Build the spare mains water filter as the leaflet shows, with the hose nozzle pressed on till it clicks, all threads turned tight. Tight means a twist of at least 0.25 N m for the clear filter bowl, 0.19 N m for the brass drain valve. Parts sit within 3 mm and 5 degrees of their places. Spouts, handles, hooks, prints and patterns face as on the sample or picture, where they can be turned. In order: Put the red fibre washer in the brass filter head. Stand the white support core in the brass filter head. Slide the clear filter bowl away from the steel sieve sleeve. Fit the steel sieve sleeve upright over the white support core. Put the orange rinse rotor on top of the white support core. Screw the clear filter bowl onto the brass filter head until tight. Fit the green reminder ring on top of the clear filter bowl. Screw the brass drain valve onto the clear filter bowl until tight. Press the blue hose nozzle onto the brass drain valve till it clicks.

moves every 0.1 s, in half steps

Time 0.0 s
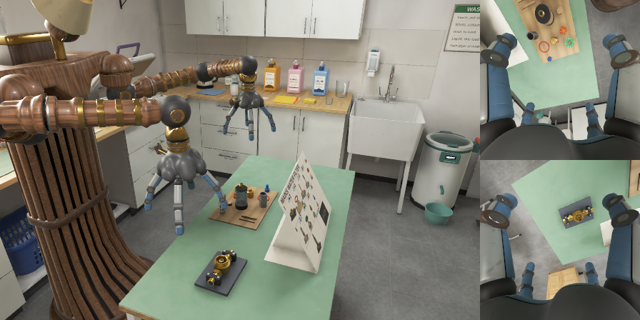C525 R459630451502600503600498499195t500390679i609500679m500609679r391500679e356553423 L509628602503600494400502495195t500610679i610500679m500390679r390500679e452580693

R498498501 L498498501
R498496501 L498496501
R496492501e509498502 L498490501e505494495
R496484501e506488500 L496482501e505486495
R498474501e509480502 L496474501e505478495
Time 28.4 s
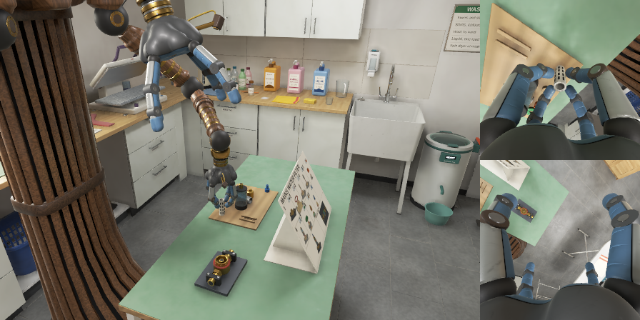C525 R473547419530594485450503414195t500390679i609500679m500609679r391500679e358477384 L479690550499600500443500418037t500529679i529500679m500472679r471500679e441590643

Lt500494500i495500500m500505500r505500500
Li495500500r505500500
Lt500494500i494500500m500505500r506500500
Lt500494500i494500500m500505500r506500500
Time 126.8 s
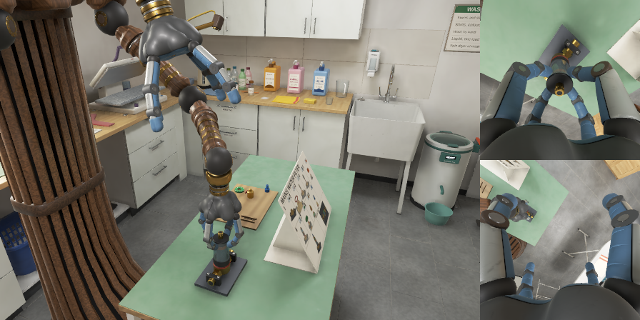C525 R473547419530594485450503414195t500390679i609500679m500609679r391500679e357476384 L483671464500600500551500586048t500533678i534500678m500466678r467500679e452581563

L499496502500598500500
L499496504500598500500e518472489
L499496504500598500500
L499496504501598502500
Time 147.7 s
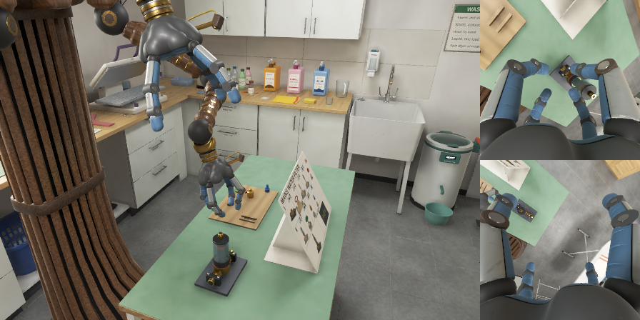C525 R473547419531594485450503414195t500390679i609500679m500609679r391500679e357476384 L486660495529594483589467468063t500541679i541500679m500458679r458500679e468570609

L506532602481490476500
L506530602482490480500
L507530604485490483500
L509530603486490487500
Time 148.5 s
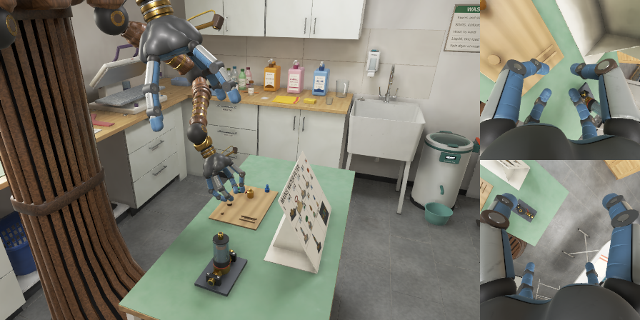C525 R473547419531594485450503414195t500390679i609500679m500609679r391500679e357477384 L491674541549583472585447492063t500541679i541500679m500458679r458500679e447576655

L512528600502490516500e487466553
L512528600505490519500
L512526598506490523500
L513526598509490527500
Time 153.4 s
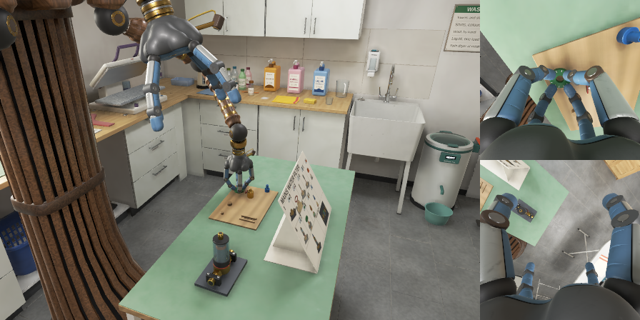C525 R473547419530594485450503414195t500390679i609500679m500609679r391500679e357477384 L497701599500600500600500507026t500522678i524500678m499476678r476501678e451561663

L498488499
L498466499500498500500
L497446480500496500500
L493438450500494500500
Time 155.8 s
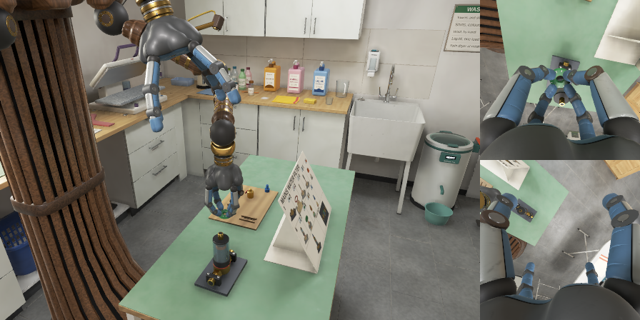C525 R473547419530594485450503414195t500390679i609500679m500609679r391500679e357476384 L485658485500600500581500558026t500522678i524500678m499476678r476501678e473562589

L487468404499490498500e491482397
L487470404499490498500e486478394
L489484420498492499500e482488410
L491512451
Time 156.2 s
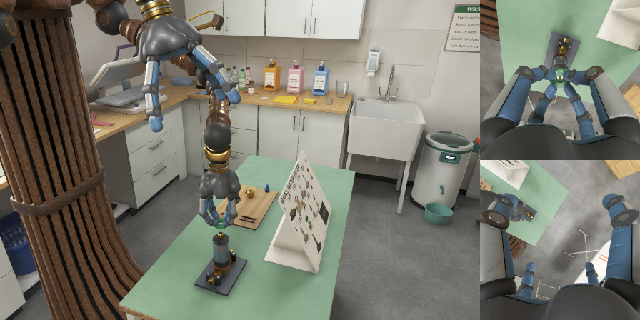C525 R473547418530594485450503414195t500390679i609500679m500609679r391500679e357476384 L482654466500600501577500563026t500522678i524499678m499476678r476501678e470558568

L496522478498498501500
hold
hold
hold
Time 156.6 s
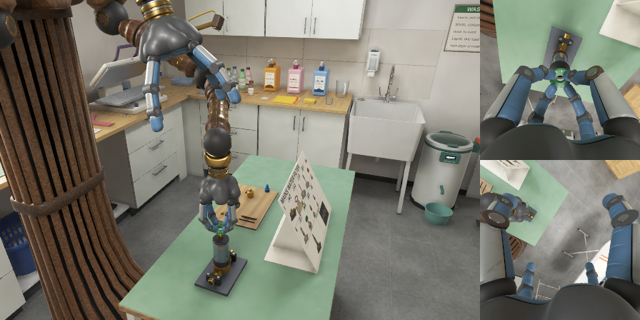C525 R473547419530594485450503414195t500390679i609500679m500609679r391500679e358476384 L482656464500600500577500564026t500522678i524499678m499476678r476501678e468559565

hold
hold
L499500502499502498500
L499504502499514498500
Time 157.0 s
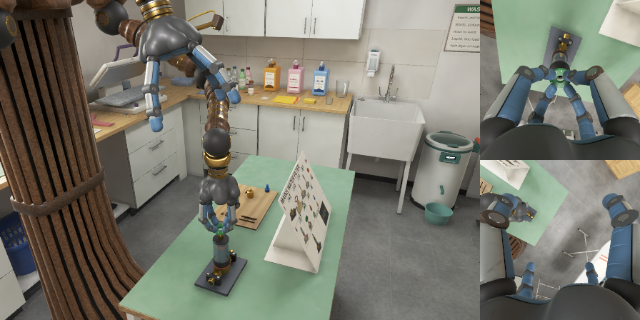C525 R473547419530594485450503414195t500390679i609500679m500609679r391500679e357476384 L482657464500600500578500562026t500522678i524499678m499476678r476501678e468559565

L499506504500526500500
L499508504500520500500
L499508504
L497510503
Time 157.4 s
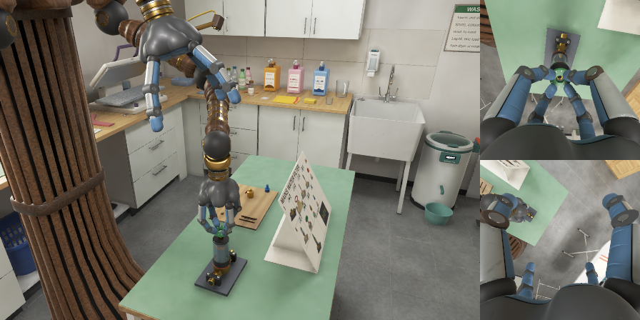C525 R473547419530594485450503414195t500390679i609500679m500609679r391500679e357476384 L483659464500600500585500553026t500522678i524499678m499476678r476501678e468560564

L497508503
L497508503
L499508502
L499510502
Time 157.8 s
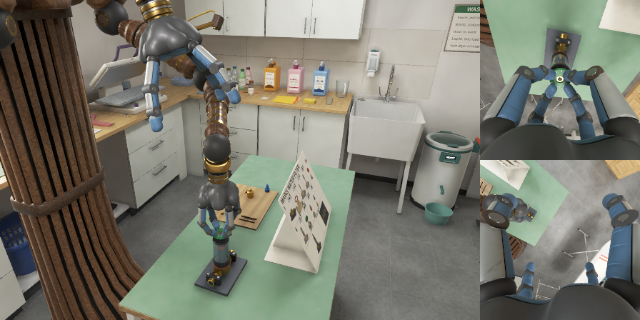C525 R473547419530594485450503414195t500390679i609500679m500609679r391500679e357476384 L482661464500600500585500553026t500522678i524499678m499476678r476501678e467561564

L499508504
L499508504
L499508504
L499510502
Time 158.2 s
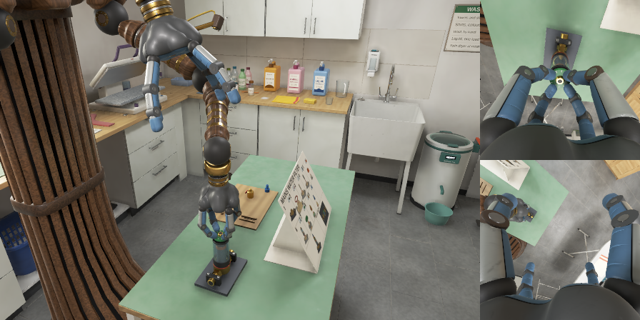C525 R473547419530594485450503414195t500390679i609500679m500609679r391500679e357476384 L482663464500600500585500553026t500522678i524499678m499476678r476501678e466562564

L499508502
L499504504
L499500504
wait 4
L500498506
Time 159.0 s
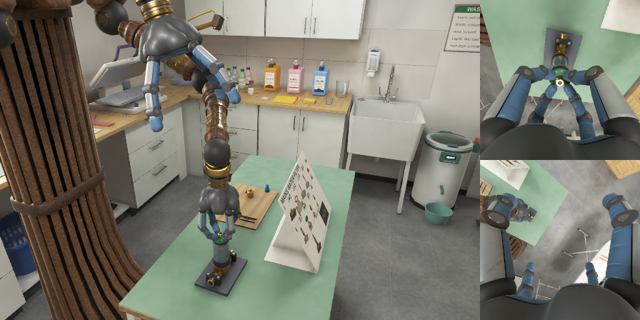C525 R473547419530594485450503414195t500390679i609500679m500609679r391500679e357476384 L482665464500600500585500553026t500522678i524499678m499476678r476501678e466563563

hold
hold
Li478501488r522499488
Lt500494495i486501492m501513492r514499492
Lt500507500i502501498m501498498r498499498
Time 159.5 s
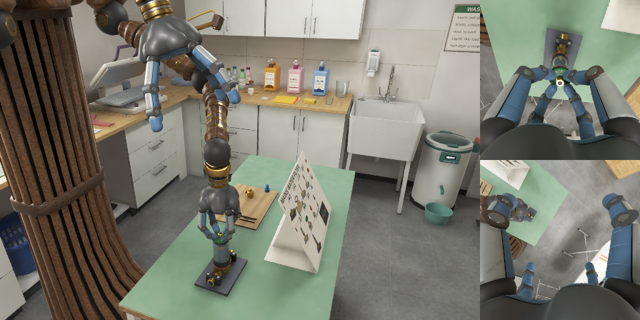C525 R473547419530594485450503414195t500390679i609500679m500609679r391500679e357476384 L482665464500600500585500553026t500522677i525499678m499476678r476501678e466563564

L500496506t500516501i513501500m501486500r487500500
Lt500518502i515501501m501484501r485499501
Lt500511502m500486502r486500502
Li506500501m500494501r494500501
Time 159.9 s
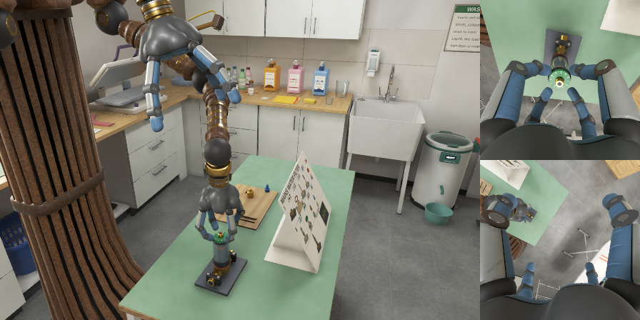C525 R473547419530594485450503414195t500390679i609500679m500609679r391500679e358476384 L483664465500600500585500553058t500539679i538500679m500461678r462500679e466563564

hold
hold
hold
L499494502
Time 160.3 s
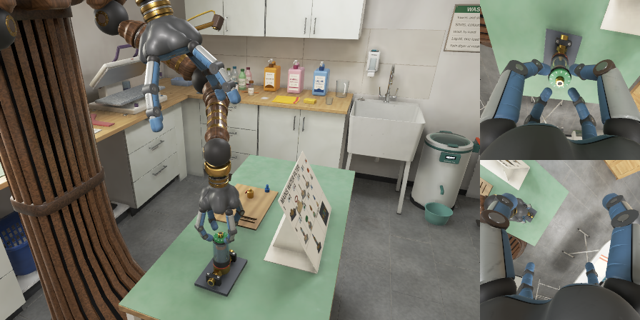C525 R473547419530594485450503414195t500390679i609500679m500609679r391500679e357476384 L482664465500600500585500553058t500539679i539500679m500461679r461500679e466563564

L499476504
L501458512497498497500e517480516
L508464545491496488500e529486565
L515482581486492477500
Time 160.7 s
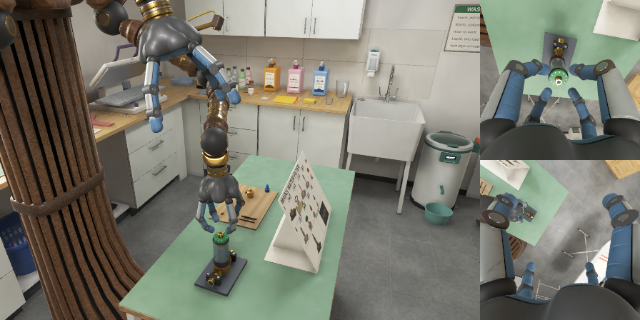C525 R473547418530594486450503414195t500390679i609500679m500609679r391500679e357476384 L484658470508600496583496555058t500539679i539500679m500461679r461500679e470560571

L515504597482490472500
L515518595480490472500
L514524593480490472500
L514526592478488473500
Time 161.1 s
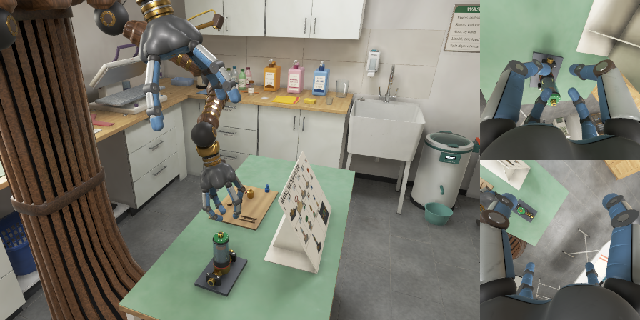C525 R473547419531594485450503414195t500390679i609500679m500609679r391500679e357476384 L489661491530594482577488563058t500539679i539500679m500461679r461500679e471566600

L517528595479488475500e469536618
L516530601479486477500e459534618
L519528605480486480500
L519528605482486486500
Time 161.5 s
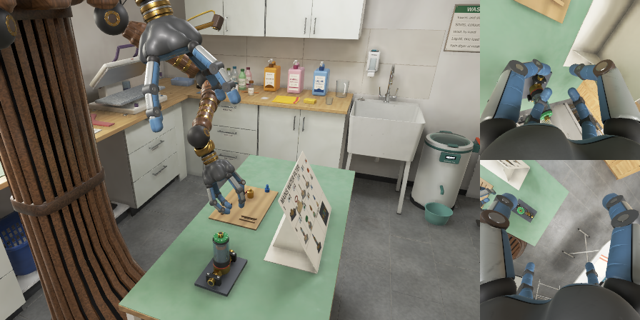C525 R473547419531594485450503414195t500390679i609500679m500609679r391500679e357476384 L494667511546584472568487573058t500539679i539500679m500461679r461500679e462574627

L522528606486486495500
L522530606490486503500
L523528603494484508500
L523526602498484515500
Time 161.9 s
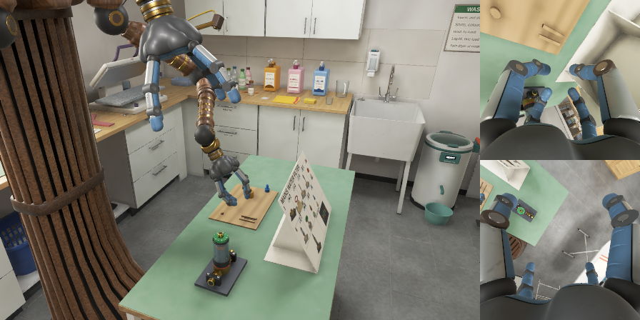C525 R473547419531594485450503414195t500390679i609500679m500609679r391500679e357476384 L498673531548583471560493580058t500539679i539500679m500461679r461500679e451575648

L525526601504486524500
L527524601510486528500
L526524597512486530500
L523522593514488531500
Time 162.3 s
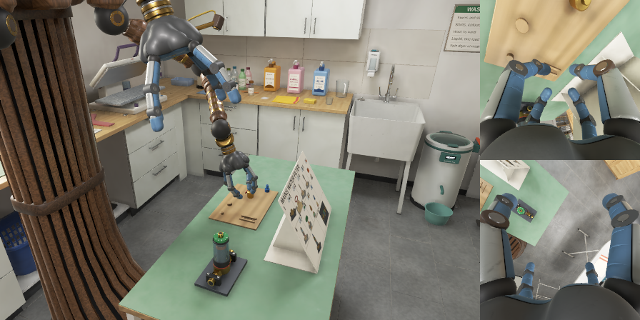C525 R473547419530594485450503414195t500390679i609500679m500609679r391500679e357477384 L503679553534592480552500586058t500539679i539500679m500461679r461500679e453566656

L521520588515488533500
L522520585517490535500
L522520585519490532500
L522520585518492530500
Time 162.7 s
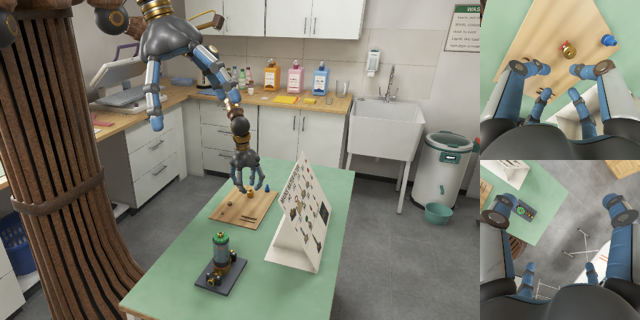C525 R473547419530594485450503414195t500390679i609500679m500609679r391500679e357476384 L507685573512599493544501590058t500539679i539500679m500461679r461500679e460556655

L519518572512494524500e519488478
L514510552507496513500e511494487
L504504530505498505500
hold
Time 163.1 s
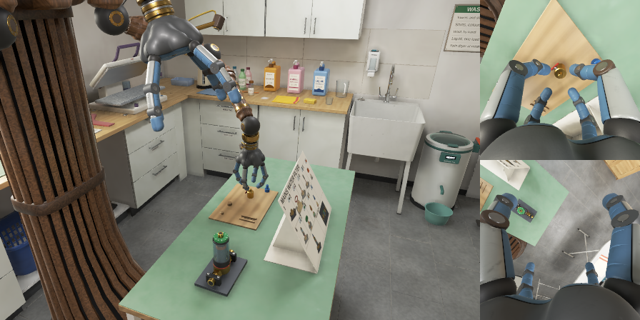C525 R474547419530594485450503414195t500390679i609500679m500609679r391500679e357476384 L510688585500600500541500591058t500539679i539500679m500461679r461500679e462554654

hold
hold
hold
hold
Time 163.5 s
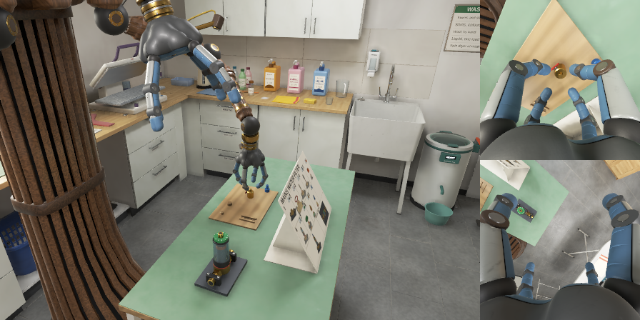C525 R473547419530594485450503414195t500390679i609500679m500609679r391500679e357476384 L510688585500600500541500591058t500539679i539500679m500461679r461500679e462554653

L498500499
L497500497
hold
hold
hold
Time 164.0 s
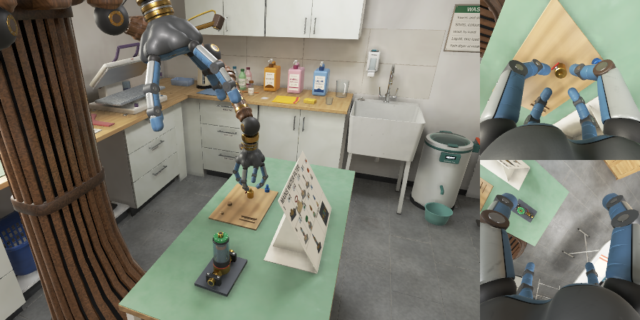C525 R473547419530594485450503414195t500390679i609500679m500609679r391500679e357476384 L510688585500600500541500591058t500539679i539500679m500461679r461500679e462554653

L498512501500494500500
L500526500498490501500
L500538500
L498542501500498500500
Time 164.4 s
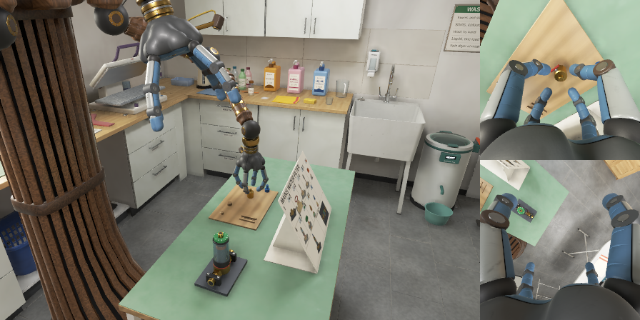C525 R473547419530594485450503414195t500390679i609500679m500609679r391500679e357476384 L511693585500600499537501593058t500539679i539500679m500461679r461500679e461558651

L496536499
L498524501
hold
L498500501
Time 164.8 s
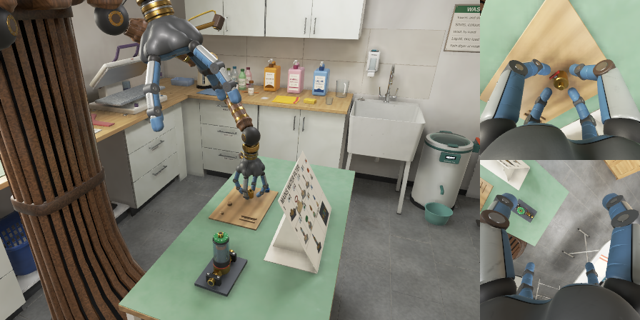C525 R473547419530594485450503414195t500390679i609500679m500609679r391500679e357476384 L510700585499600500537500593058t500539679i539500679m500461679r461500679e460562648

hold
hold
Lt500494499i496500500m500504500r505500500
hold
Lt500494500i496500500m500504500r505500500
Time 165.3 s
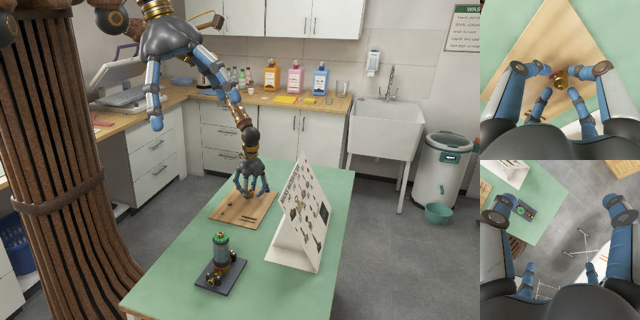C525 R473547419530594485450503414195t500390679i609500679m500609679r391500679e357476384 L510699585500600500537500593051t500534679i537500679m500463679r464500679e460562648

Lt500496500i495500500m500505500r505500500
Lt500496500r505500500
Lt500495500i495500500m500505500r505500500
Lt500496500i495500500m500505500r505500500
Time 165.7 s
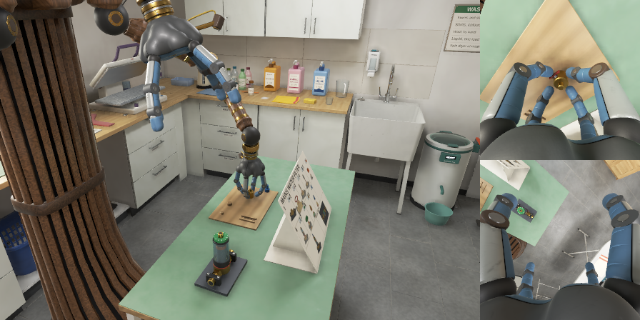C525 R473547419530594485450503414195t500390679i609500679m500609679r391500679e357476384 L510699585500600500537500593043t500530679i533500679m500467679r469500679e460562648

Lt500496500i495500500m500505500r505500500
Lt500495500i495500500m500505500r506500500
Li500500499m500505500r506500500
L498500501t500501500m500505500r501500500
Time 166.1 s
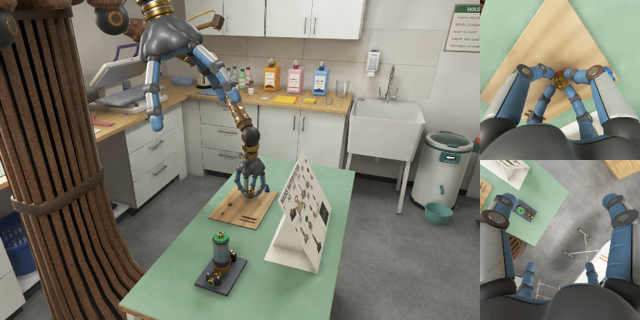C525 R473547419530594485450503414195t500390679i609500679m500609679r391500679e357476384 L510699585500600500537500593032t500525679i529500679m500474679r474500680e460562648

Li501500499m500505500
Lm500505500
Lm500505500
Lt500499500m500501500r502500499
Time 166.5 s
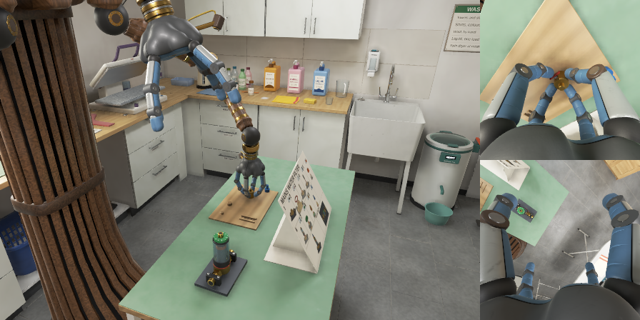C525 R473547419530594485450503414195t500390679i609500679m500609679r391500679e357476384 L510700585500600500537500593029t500527679i530500679m500478679r474500680e460562648

Lt500493497i491500496m500510495r512500495
Lt500486493i481500491m500519488r521500489
Lt500482490i474500486m500526483r527500484
L497486497500496500500i476500487m500525484
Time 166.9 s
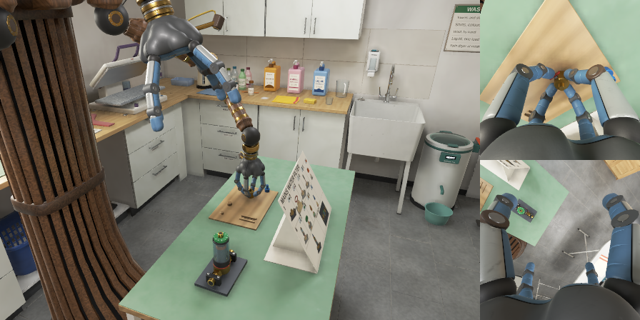C525 R473547419530594485450503414195t500390679i609500679m500609679r391500679e357476384 L510700585500600500536500593024t500525678i528500677m500481678r476500678e460562648

L495466489500490500500m500524486e511482501
L492456471500482500500e514480496
L486460448500472500500e514494482
L483468434500464500500e511506472
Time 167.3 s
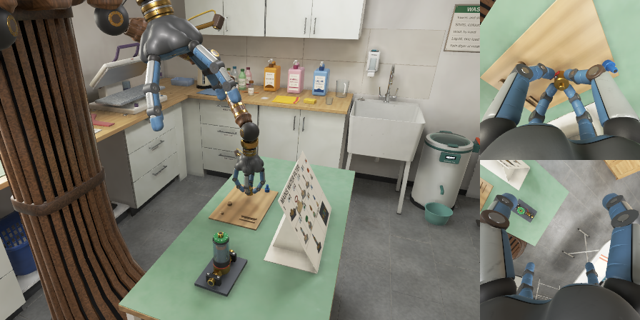C525 R473547419530594485450503414195t500390679i609500679m500609679r391500679e357477384 L509692578500600500524500597024t500525678i528500677m500481678r476500678e462559649

L483472434500462500500e510510468
L483476436500464500500e510512466
L483478443500464500500e508514469
L484478446500462500500e506514469
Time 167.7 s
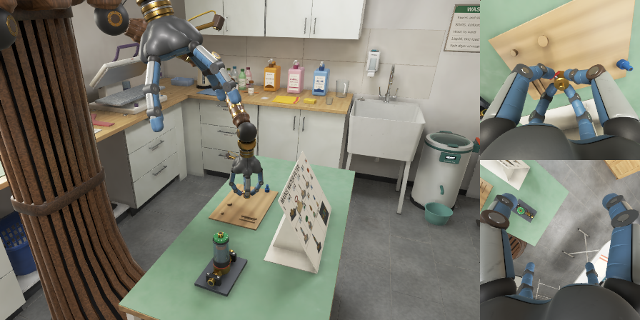C525 R473547419530594485450503414195t500390679i609500679m500609679r391500679e357477384 L505687563500600500491500600024t500525678i528500677m500481678r476500678e464561643

L487478450500462500500
L487480450500464500500
L485482452500464500500
L486482454499464498500
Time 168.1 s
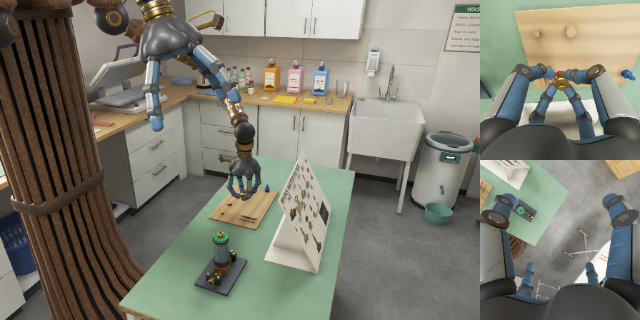C525 R473547419530594485450503414195t500390679i609500679m500609679r391500679e357476384 L503683552500600500464500593024t500525678i528500677m500481678r476500678e464564638

L488482454499464498500
L486482456498462501500e504512470
L489482457498462501500
L489482457500464500500
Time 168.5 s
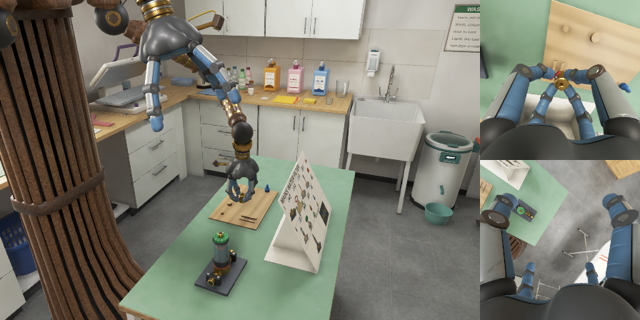C525 R473547419530594485450503414195t500390679i609500679m500609679r391500679e357476384 L501679542500600500439500579024t500525678i528500677m500481678r476500678e465567633

L487482460500464500500i477499488m499523486
L487482460500464500500
L487484460499464498500
L489484459499464498500e503512464
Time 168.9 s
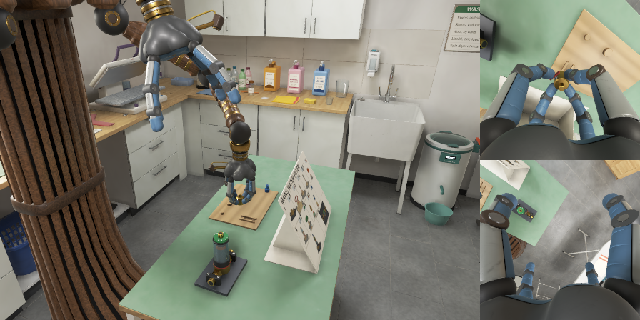C525 R473547419530594485450503414195t500390679i609500679m500609679r391500679e357476384 L498676533500600500419500559024t500525678i528500677m500481678r476500678e464571627

L487484460500464500500e503510464
L490482461500462500500e501512465
L487484460500462500500e499514465
L487482460500464500500e499512463
